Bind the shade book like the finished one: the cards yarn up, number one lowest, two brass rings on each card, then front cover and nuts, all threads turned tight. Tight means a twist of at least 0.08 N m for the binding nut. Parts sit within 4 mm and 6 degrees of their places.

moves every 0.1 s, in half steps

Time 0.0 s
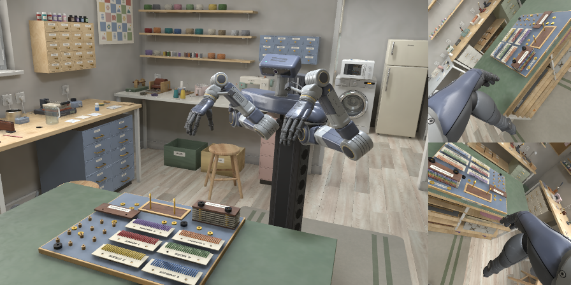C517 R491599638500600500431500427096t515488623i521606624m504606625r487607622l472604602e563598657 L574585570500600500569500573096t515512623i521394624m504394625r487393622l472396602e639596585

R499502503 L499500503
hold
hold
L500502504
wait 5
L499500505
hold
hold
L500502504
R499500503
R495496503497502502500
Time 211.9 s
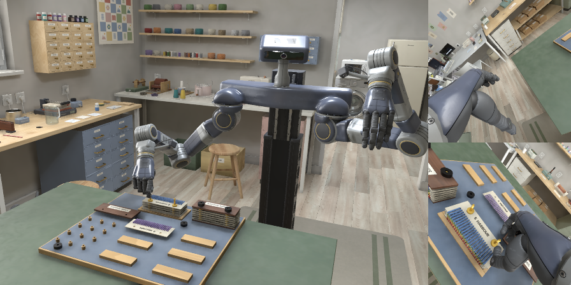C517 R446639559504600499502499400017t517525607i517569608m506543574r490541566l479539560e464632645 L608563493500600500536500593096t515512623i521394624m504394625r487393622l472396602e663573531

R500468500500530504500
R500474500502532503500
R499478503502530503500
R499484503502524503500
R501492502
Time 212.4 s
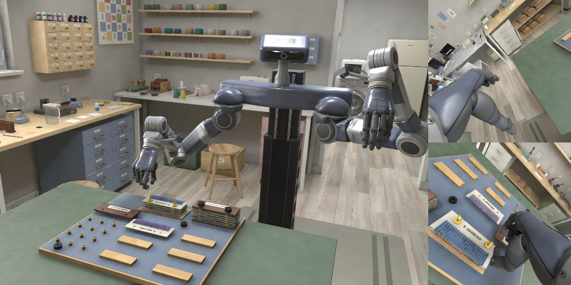C517 R445632559500600500475500403017t517525607i517569608m506543574r490541566l479539560e462630644 L608563493500600500536500593096t515512623i521394624m504394625r487393622l472396602e663573531

hold
R499502503500500500500
hold
R501502502
hold
Rt501498502i500503504m500500502
Rt501491511i500512513m499502517
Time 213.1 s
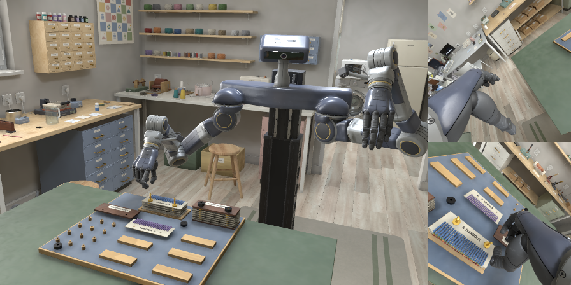C517 R445632559500600500474500404017t517524607i517570609m506543575r490541566l479539560e462629644 L608563493500600500536500593096t515512623i521394624m504394625r487393622l472396602e663573531

Rt503479517i501526517m498521540
Rt499472514i503527512m499545545
Rt500473506i505519504m501555533
Rt497483500i506508500m502538513
Rt498492499i504505499m501524502
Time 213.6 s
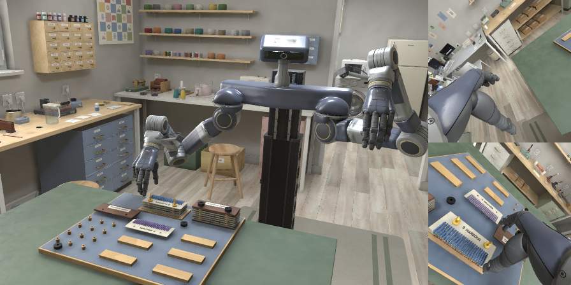C517 R445632559500600500474500403094t517491624i522603625m506595626r490541566l479539560e462629644 L608563493500600500536500593096t515512623i521394624m504394625r487393622l472396602e663573531

Rt498497499
Rm500507499
R500502500t499503501i500497501m500499499
R503506486500502500500t499511501i500489501m500489499
R507510468t500516501i500488501m500489500
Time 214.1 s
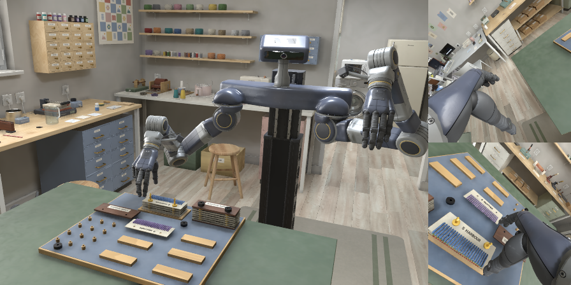C517 R446632557500600500473500404095t515492624i523601626m506602625r490541566l479539560e461629643 L608563493500600500536500593096t515512623i521394624m504394625r487393622l472396602e663573531

R512518442500504500500i500490499m500488500e482488462
R513526417498508501500t500501500i500502499m500499500e479486445
R516528406498510501500t500507500i500496500m500493499r500500499l500500499
R517528404500510500500t500503500i500496500m500495500r500499500l501500500
R517528408498508501500t500509500m500496500l500500499
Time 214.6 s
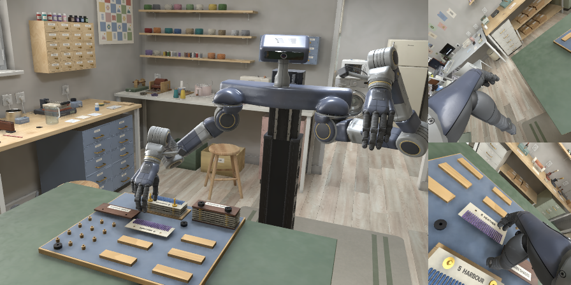C517 R449638535501600501467501406069t515506625i523590625m506589625r490541565l479539559e457627627 L608563493500600500536500593096t515512623i521394624m504394625r487393622l472396602e663573531

R516528418498506501500t500516499i500492500m500494500r500500498l501500498
R511524444498506501500t500499500i500499500m500499500r500500501l500500501
R504520472r500500501l500500501
R502514492
hold
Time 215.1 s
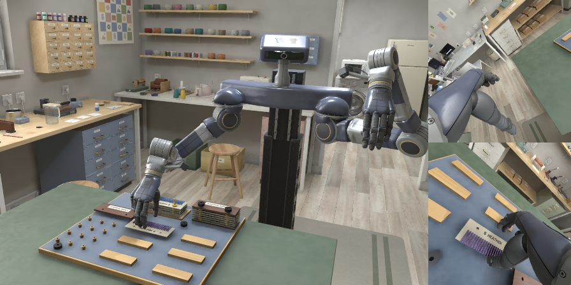C517 R451644522500600500463500407065t515507625i523587625m506587625r490540566l478539560e457627617 L608563493500600500536500593096t515512623i521394624m504394625r487393622l472396602e663573531

hold
hold
R499514503e497498502
R501526502
R501528502
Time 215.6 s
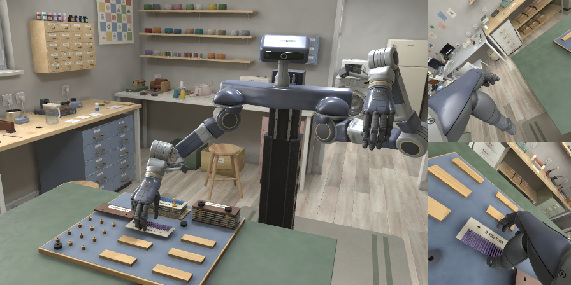C517 R451647522500600500463500407066t515506625i523587625m506587625r490540566l478539560e458628618 L608563493500600500536500593096t515512623i521394624m504394625r487393622l472396602e663573531

R501522502
R499516503
R501512502
hold
hold
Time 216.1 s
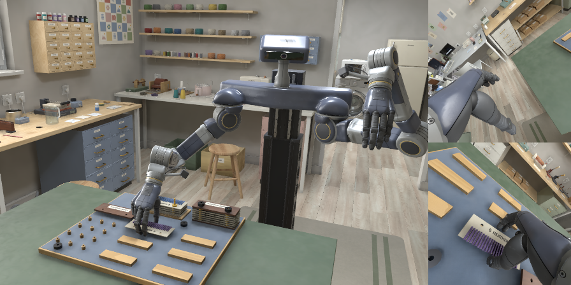C517 R451651522500600500463500407066t515506625i523587625m506587625r490540566l478539560e459630619 L608563493500600500536500593096t515512623i521394624m504394625r487393622l472396602e663573531

Rt500504500i500495500m500496500
Rt500505500m500495500
Ri500495500
Rt500504500i500496500m500496500
Rt500502500i500499500m500499500
Rt500506500i500497500m500497500r500501498l501500498
Rt500507500r500500497
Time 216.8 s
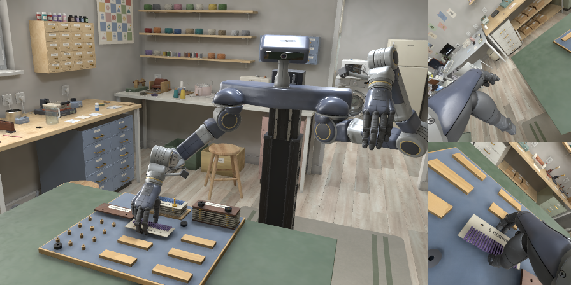C517 R451651522500600500463500407056t515511625i523582625m506582625r490540566l479539559e459630619 L608563493500600500536500593096t515512623i521394624m504394625r487393622l472396602e663573531

Rt500507500i500496500m500497500l501500497
Ri500496500m500496500r500500497
Rt500507499i500495500m500496499r500500497l501500497
Rr500500497
Rr500500497l500500498
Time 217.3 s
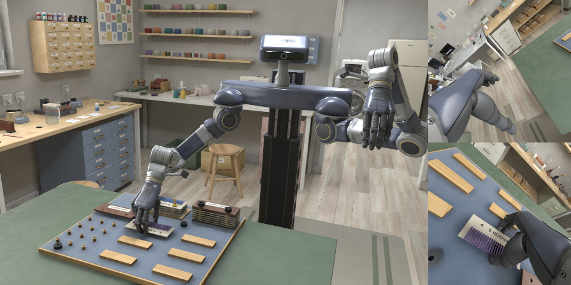C517 R451651522500600500463500407054t515512624i524581626m506581625r490540561l479539555e459630619 L608563493500600500536500593096t515512623i521394624m504394625r487393622l472396602e663573531

R499494503
R500486504t501508500r500501498l500501498
R501480506
R503476512
R507466535r500501499l500501499
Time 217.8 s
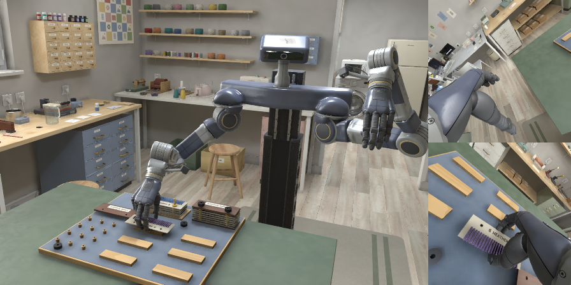C517 R451646523500600500463500407054t515512625i524581626m506581625r490541558l479540553e458628619 L608563493500600500536500593096t515512623i521394624m504394625r487393622l472396602e663573531

R514458559e492492530
R517454576e494494541
R518456580e497496542
R514466566e499496533
R509476546502500499500
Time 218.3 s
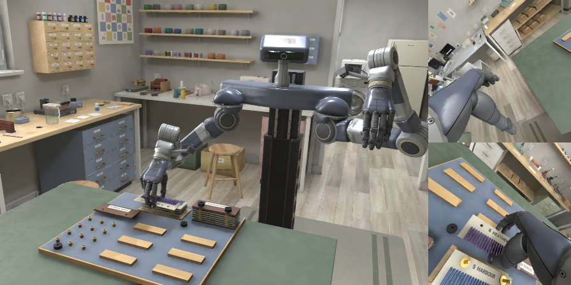C517 R456635541500600499463499407054t515512625i524581626m506581625r490541558l479541552e458628630 L608563493500600500536500593096t515512623i521394624m504394625r487393622l472396602e663573531

R504490523
R501498509
hold
R501502502
R502502503
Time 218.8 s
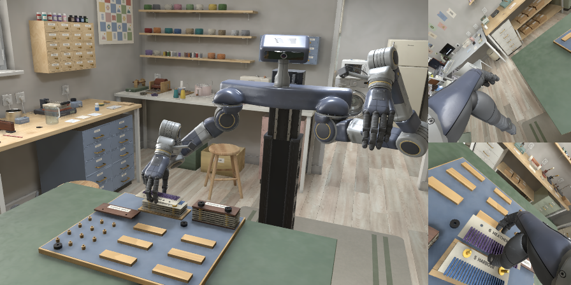C517 R456633544500600500463500407054t515512625i524581626m506581625r490541558l479541552e458628631 L608563493500600500536500593096t515512623i521394624m504394625r487393622l472396602e663573531

R504502514
R506504529
R510506548
R512506558
R510506552
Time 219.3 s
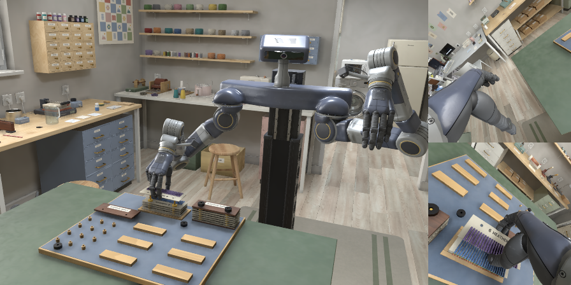C517 R458634554500600500463500407054t515512625i524581626m506581625r490541558l479541552e463632638 L608563493500600500536500593096t515512623i521394624m504394625r487393622l472396602e663573531

R508506537e512506528
R504508519
R500510507
R499512503
R501510502
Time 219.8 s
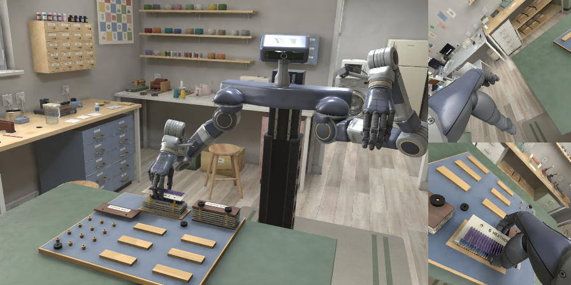C517 R459636558500600500463500407054t515512625i524581626m506581625r490541558l479541552e466634643 L608563493500600500536500593096t515512623i521394624m504394625r487393622l472396602e663573531

R501506502
R500504500
R500504500
R504504502
R503504505
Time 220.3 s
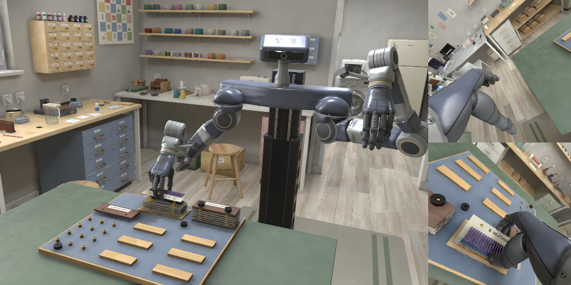C517 R459637558500600500463500407054t515512625i524581626m506581625r490541558l479541552e467635643 L608563493500600500536500593096t515512623i521394624m504394625r487393622l472396602e663573531

R500504504
R498504504
R497504502
R498506501
R503506501
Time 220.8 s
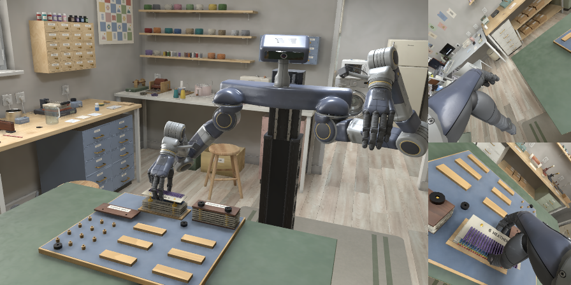C517 R459638558500600500463500407054t515512625i524581626m506581625r490541558l479541552e468635643 L608563493500600500536500593096t515512623i521394624m504394625r487393622l472396602e663573531

hold
R501502502
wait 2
R499506503t502508499i499496499r499501499
R501510502
R500508500
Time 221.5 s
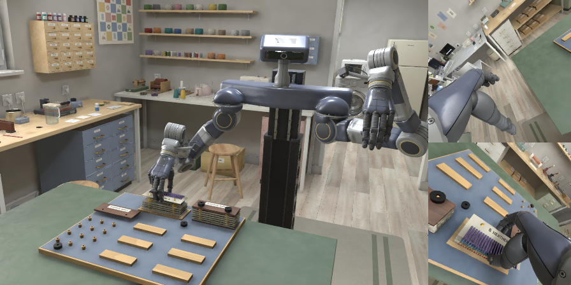C517 R459639558500600500463500407054t516512624i523581625m506581625r490542557l478541552e469636643 L608563493500600500536500593096t515512623i521394624m504394625r487393622l472396602e663573531

R500506500
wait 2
R502502503
Rt500508500
R500504504
hold
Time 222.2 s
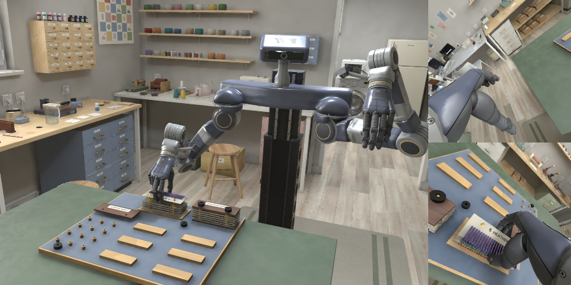C517 R459639558500600500463500407054t516512625i523581625m506581625r490542557l478541552e469637643 L608563493500600500536500593096t515512623i521394624m504394625r487393622l472396602e663573531

hold
R499504503
R497504502
R498504501
R501504502
R503504501
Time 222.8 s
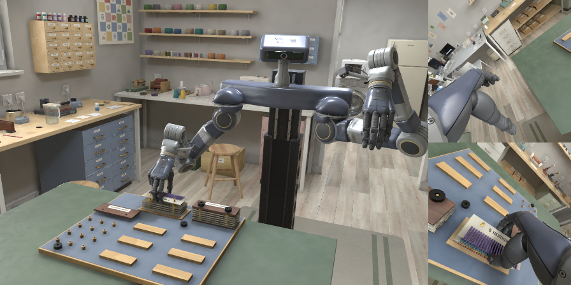C517 R459640558500600500463500407054t516512625i523581625m506581625r490542557l478541552e470637644 L608563493500600500536500593096t515512623i521394624m504394625r487393622l472396602e663573531

Rt499508499i500496500m501497500
R501502502
hold
hold
R501510502
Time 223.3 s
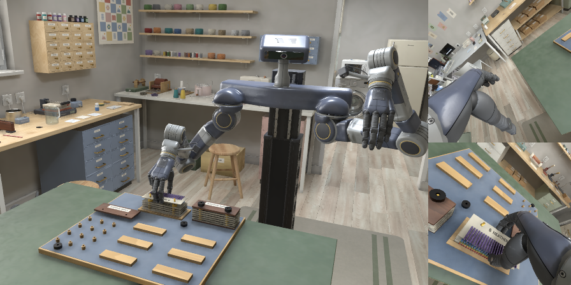C517 R459640558500600500463500407054t515512624i523581625m507581625r490542557l478541552e470637644 L608563493500600500536500593096t515512623i521394624m504394625r487393622l472396602e663573531

R501516502t500505500i500497500m500497500
R499514503t500502500i500499500m500499500
Rt500499500i500501500m500501500
Rt500498500i500502500m500502500
Rt500497500i500504500m500504500
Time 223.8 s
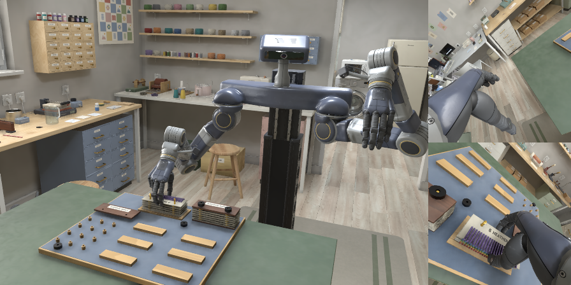C517 R459642558500600500463500407057t515510624i524582625m507583625r490542557l478541552e472638644 L608563493500600500536500593096t515512623i521394624m504394625r487393622l472396602e663573531

Rt500496500i500505500m500505500
Rt500496500r500499504l500499503
hold
Rt500499500
Rm499500500r501498504l501498503
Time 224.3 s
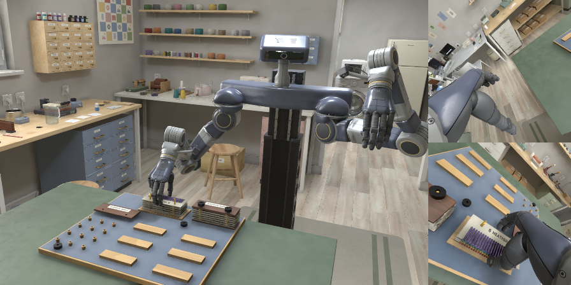C517 R459642558500600500463500407066t515506624i524587625m507587625r490541561l478540555e472638644 L608563493500600500536500593096t515512623i521394624m504394625r487393622l472396602e663573531

Rl501498503
Rr500499503
Rr500500502l500500502
R501498502
R501482502r500501502
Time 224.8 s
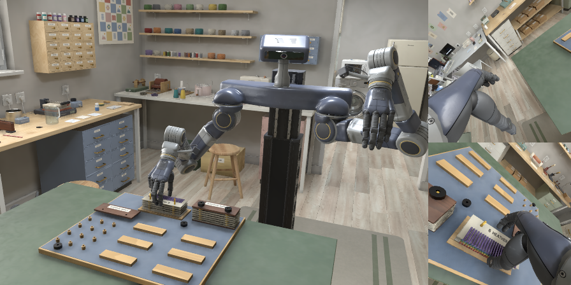C517 R459641558500600500463500407066t515506624i524587625m506587625r490540565l479538559e471638644 L608563493500600500536500593096t515512623i521394624m504394625r487393622l472396602e663573531

R501466502l500501501
R501458502
R501460502
R501476502
hold
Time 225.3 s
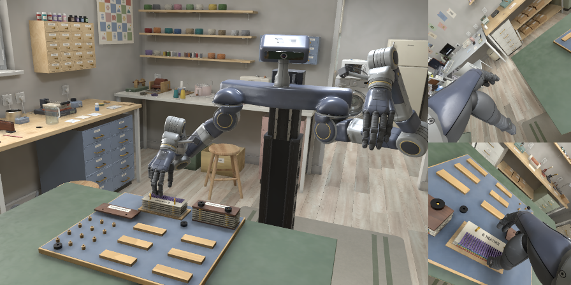C517 R459632558500600500463500407066t515506624i524587625m506587625r490540566l478539560e464633641 L608563493500600500536500593096t515512623i521394624m504394625r487393622l472396602e663573531

hold
R499502503
Re492490502
R499496503 L501496502
R501486502e495480499 L501486502e500478500
R501476502e498470497 L499474503e501466502
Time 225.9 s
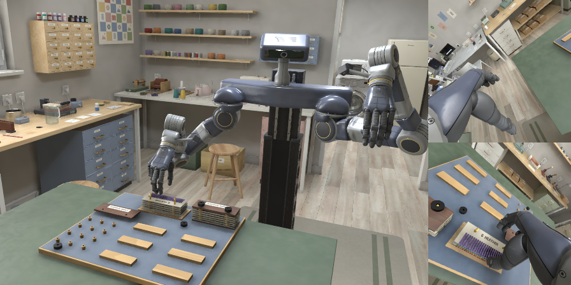C517 R459630557500600500463500407066t515506624i524587625m506587625r490540566l478539560e463630641 L608560493500600500536500593096t515512623i521394624m504394625r487393622l472396602e663571531

R501466502e497460499 L500466504e500458500
R499458503e493452497 L502458503e497452499
R499448503e489446493 L501448502e495444499
R501452502e489448493 L501450502e493446497
R501458502e492454495 L499458503e496452498
